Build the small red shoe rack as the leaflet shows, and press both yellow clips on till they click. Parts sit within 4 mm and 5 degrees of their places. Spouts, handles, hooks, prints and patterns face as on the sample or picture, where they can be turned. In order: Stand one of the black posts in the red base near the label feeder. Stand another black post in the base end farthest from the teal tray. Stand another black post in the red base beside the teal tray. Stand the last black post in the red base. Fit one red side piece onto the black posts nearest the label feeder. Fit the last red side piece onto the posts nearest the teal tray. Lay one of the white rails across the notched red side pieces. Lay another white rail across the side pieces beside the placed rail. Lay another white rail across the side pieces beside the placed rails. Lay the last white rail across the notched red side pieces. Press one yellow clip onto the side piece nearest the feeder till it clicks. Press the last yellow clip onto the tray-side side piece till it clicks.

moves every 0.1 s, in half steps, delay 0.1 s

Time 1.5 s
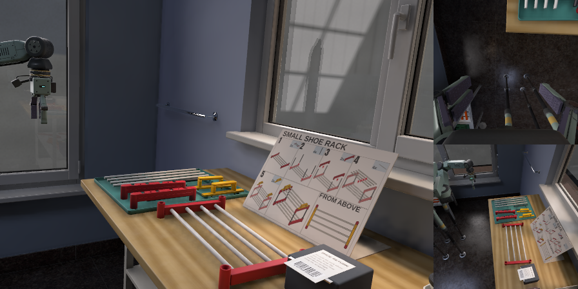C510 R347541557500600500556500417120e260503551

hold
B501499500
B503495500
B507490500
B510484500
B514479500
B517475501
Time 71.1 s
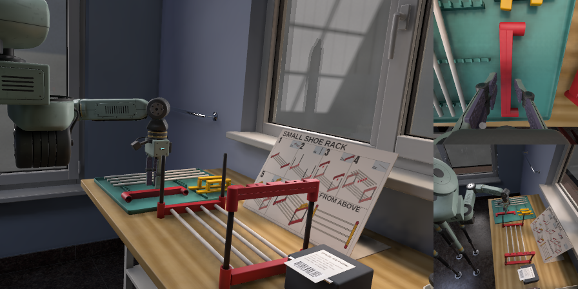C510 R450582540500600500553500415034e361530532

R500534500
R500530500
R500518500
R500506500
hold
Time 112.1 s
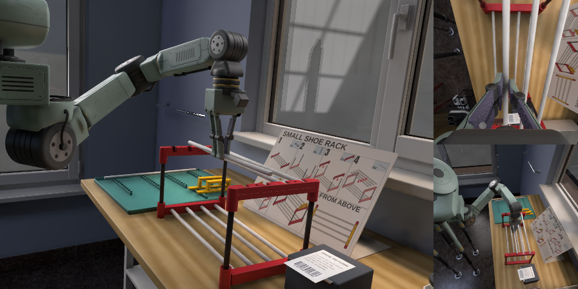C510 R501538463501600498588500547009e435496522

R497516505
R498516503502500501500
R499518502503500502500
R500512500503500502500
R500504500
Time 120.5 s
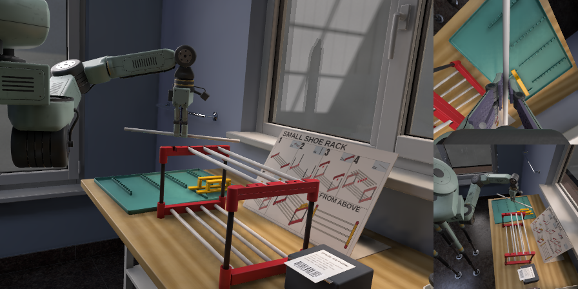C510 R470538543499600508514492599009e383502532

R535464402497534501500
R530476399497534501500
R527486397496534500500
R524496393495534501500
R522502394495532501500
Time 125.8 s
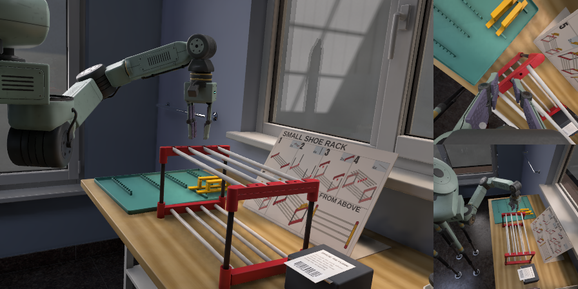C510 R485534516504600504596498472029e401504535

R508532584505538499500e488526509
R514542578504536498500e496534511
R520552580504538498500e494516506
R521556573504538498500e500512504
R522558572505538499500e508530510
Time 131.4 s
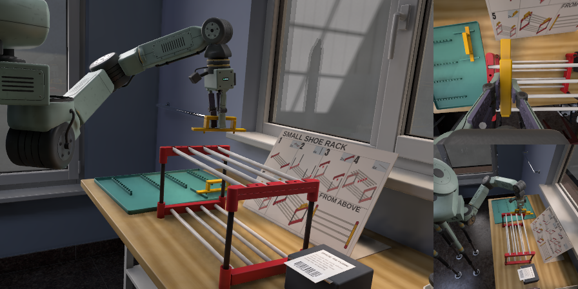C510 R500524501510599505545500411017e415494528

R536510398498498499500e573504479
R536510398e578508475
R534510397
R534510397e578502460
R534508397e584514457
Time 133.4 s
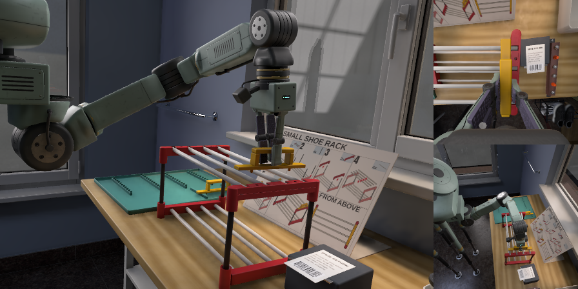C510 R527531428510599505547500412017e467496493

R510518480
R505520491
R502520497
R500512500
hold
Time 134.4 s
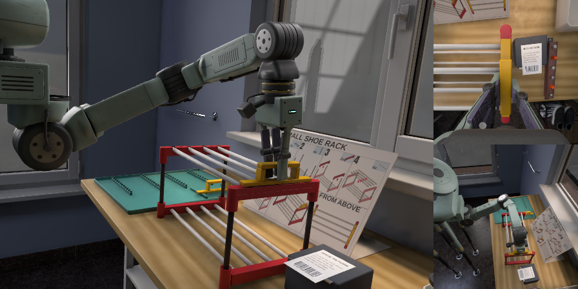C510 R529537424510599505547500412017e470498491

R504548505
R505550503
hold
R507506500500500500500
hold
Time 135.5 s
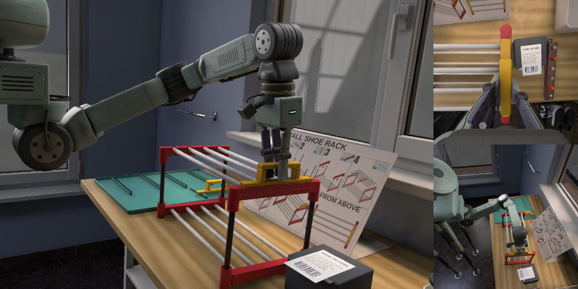C510 R529537424511599505547499412017e470498491

hold
hold
hold
hold
hold
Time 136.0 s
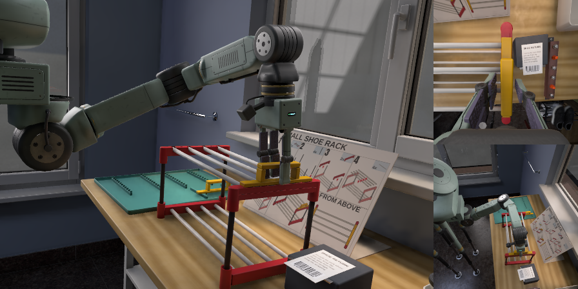C510 R529538424510599504547499412036e470499491

hold
hold
R500478500
R501454503500500500503
R498438522
R497438547501500503500
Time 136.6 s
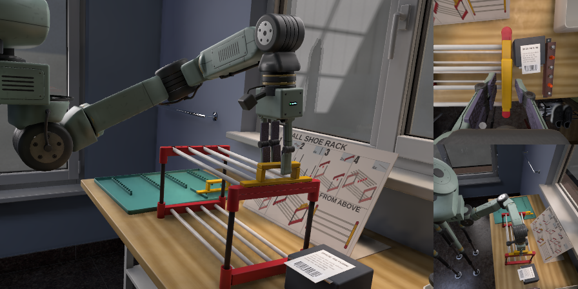C510 R529533424510599504547499412037e470497490

R496468577
R495502597499500502500
R494518611499498502500
R494520611
R493518608500498504500
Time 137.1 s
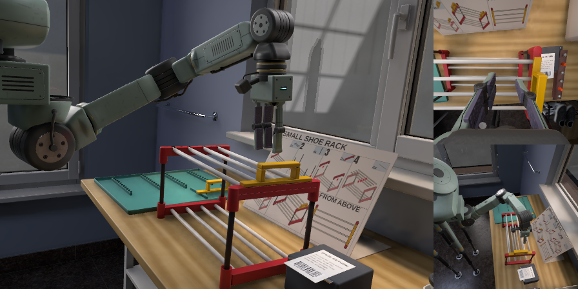C510 R527528448509600504548499412039e461497502

R495518609
R495518609
R494520611499500502500
R493520613
R494518611501498503500
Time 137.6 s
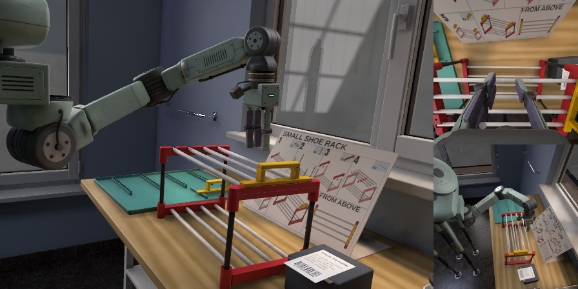C510 R525532474506600503548499412039e450503517

R493518605501498503500
R493520605501498503500
R489526608499498502500e454496526
R486528608499498502500e453494523
R484530605499498502500e461508523
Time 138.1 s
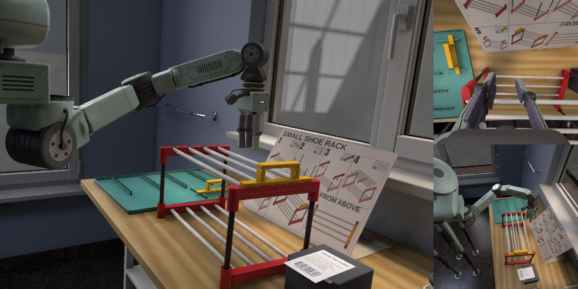C510 R522538507504600501549499413039e438507526

R483534602
R480540600501500503500
R475544597501500503500
R470552592501498503500
R465558589501498503500
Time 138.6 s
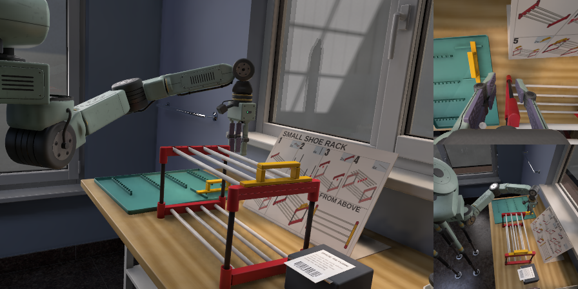C510 R516549533502600500550499413039e429512532

R461562584499498502500
R461566581
R464568572499500502500
R467572562
R479566539
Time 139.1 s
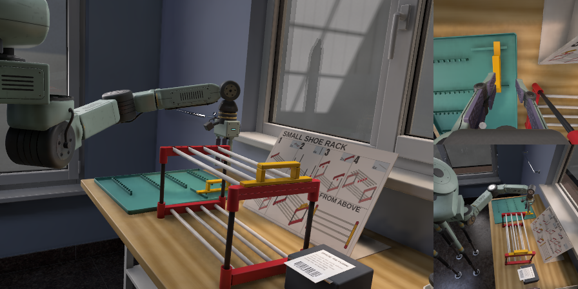C510 R506566554500600499551499414039e420521537

R490554517502498501500
R499528502
hold
hold
hold
hold
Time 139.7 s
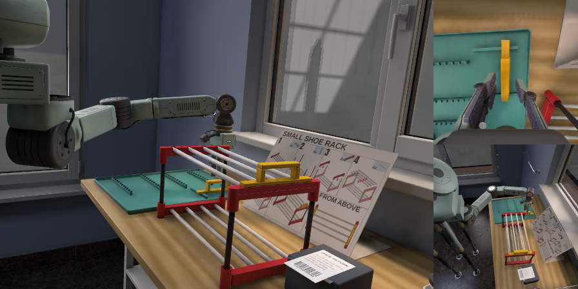C510 R504575558500600500552500414039e417526539

R500512500
R498526499
R497534501
R500534500
R500532500
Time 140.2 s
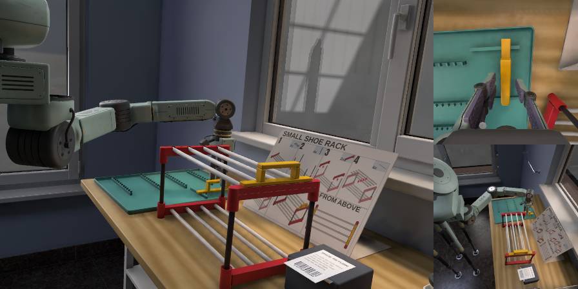C510 R503581558500600500552500414039e416528539

R500528500
R500518500
hold
hold
R500498500500502500461
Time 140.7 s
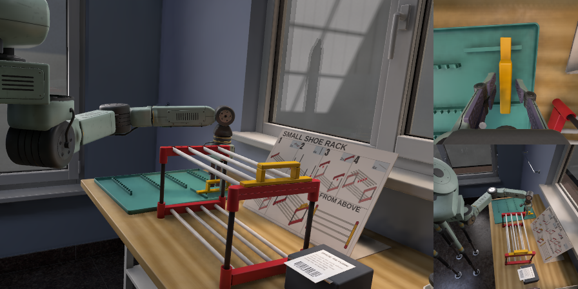C510 R504586558500600500552500414039e416531539

hold
R500500500
hold
hold
hold
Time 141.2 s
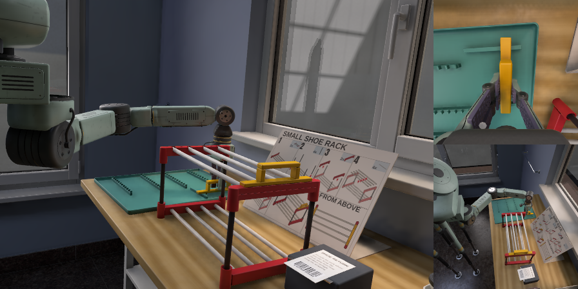C510 R504585558500600500551500414018e416531539

hold
hold
hold
hold
hold
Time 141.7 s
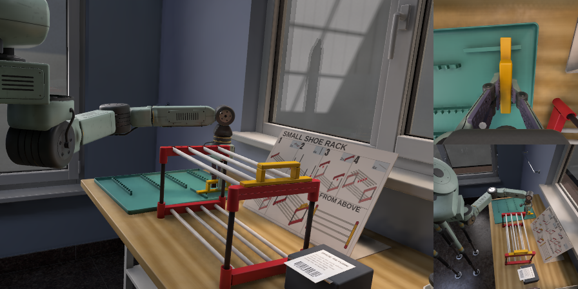C510 R504585558500600500551500414017e416531539

hold
R500480500
R499456497
R492432486
R484422469
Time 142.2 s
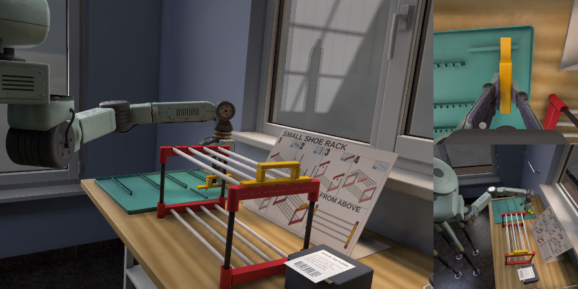C510 R503579557500600500551500414017e416529539

R473422451
R469428439500502500500
R465430434499504502500e465454496
R463430429e467436489
R463432429497502501500
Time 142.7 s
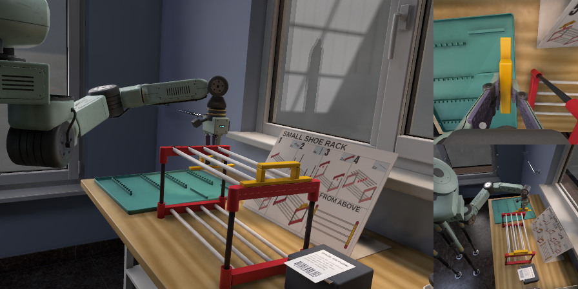C510 R496559543500600501549501413017e409518538

R463432429497502501500
R463434433
R466432433499504502500
R466432433499504502500
R468438437
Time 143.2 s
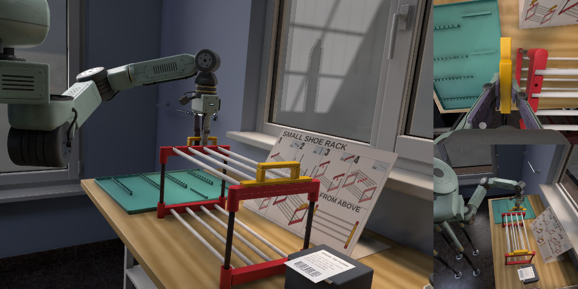C510 R487541524500600500547500412017e401506535

R474450450
R481464465497502501500
R490482482
hold
hold
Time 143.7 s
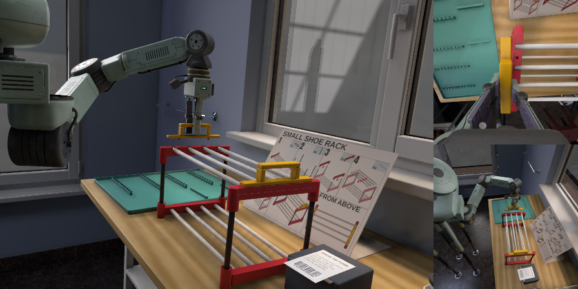C510 R482531514499600499546500411017e399500533

hold
hold
R508504486
R515510472502500501500
R514514469
R508516479e507494497
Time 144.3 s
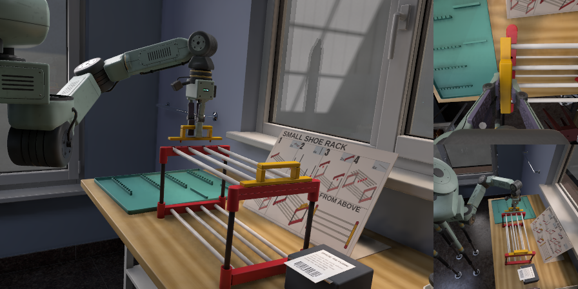C510 R484533510499600500546500411017e401499533

R504518489
R502518497
R500512500
hold
hold
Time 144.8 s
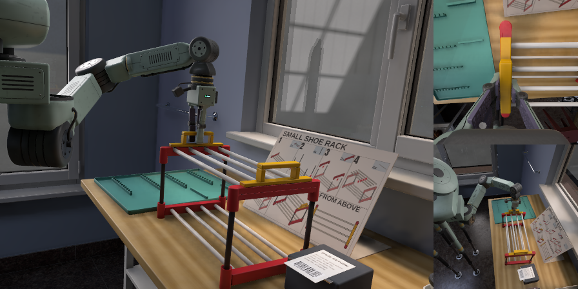C510 R484537508499600500546500411017e402499533

R501512503500498500500
R502524504
R502534504
R504544505
R504546505
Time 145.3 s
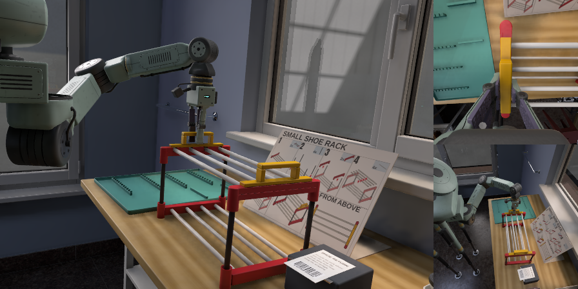C510 R484537508500600500547500412017e402500533

hold
hold
R502534504
R501524503
R501514503
R501504503500500500519
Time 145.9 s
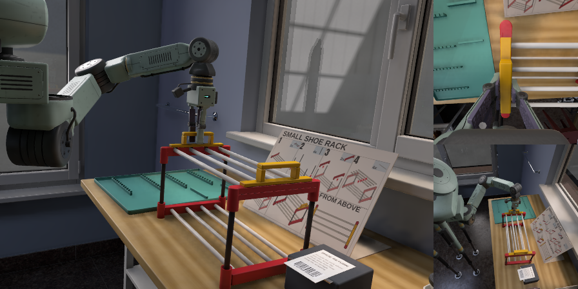C510 R485537508499600500547500412017e402500533

hold
R499502502
hold
hold
hold
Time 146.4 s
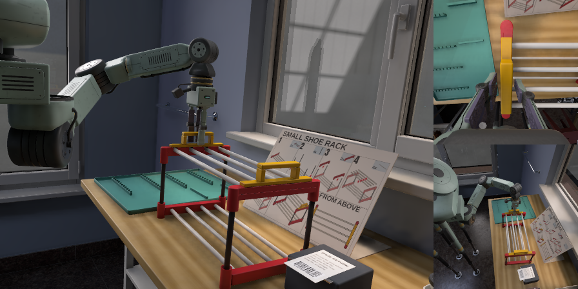C510 R484537509499600500547500412036e401500533

hold
hold
R500482500
R499462502500500500514
R492446514
R482446526
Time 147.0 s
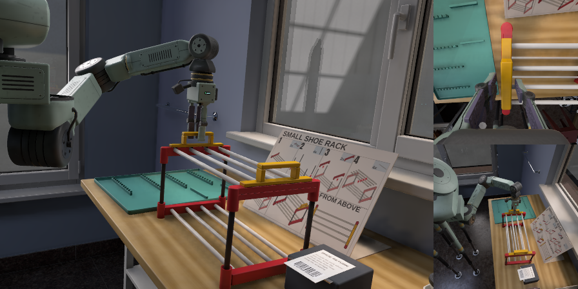C510 R484533509499600500547500412037e402499532

R467464548
R460484560e457504502
R464496556
R474498540
R486500520
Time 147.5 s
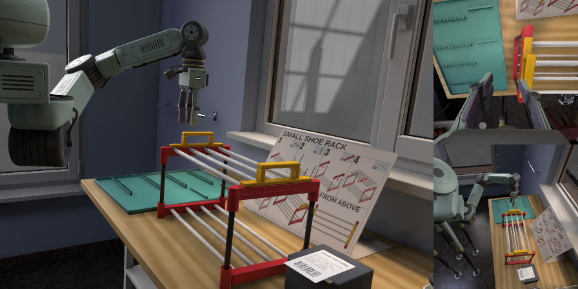C510 R476525521500600500547500412050e394498532

hold
R500500500
hold
hold
hold
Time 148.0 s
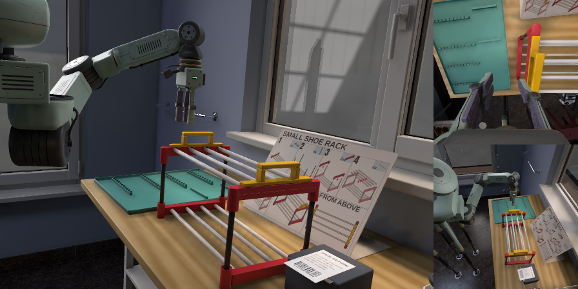C510 R474525523499600500547500412050e392499532

hold
hold
hold
hold
hold
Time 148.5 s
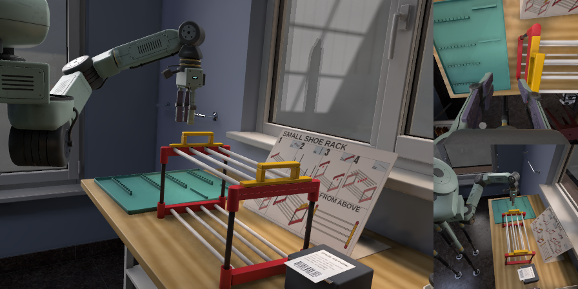C510 R474525523499600500547500412050e392499532

hold
hold
hold
hold
hold
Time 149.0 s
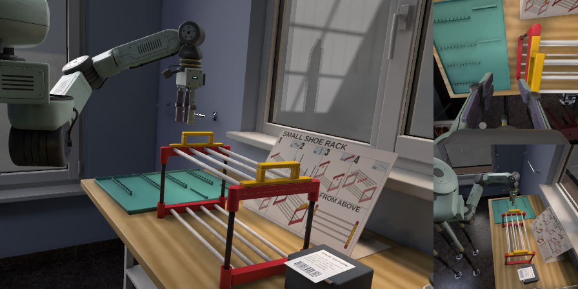C510 R474525523499600500547500412050e392499532

done
